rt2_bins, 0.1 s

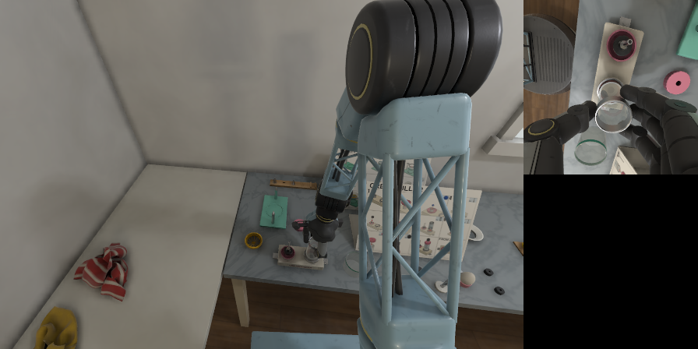R 497 21 948, 3 1 -100, 100 7 3, 44, tips 0 -31 176, 30 21 176, 0 36 179, -30 21 176. Base. Camera 23 207 1736, 73 2 -68, 3 -100 0

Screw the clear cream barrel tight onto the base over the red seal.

0 128 129 128 128 128 88 207 128 128 128 128 128 128 128 128 128 128 128 128 128 128 128
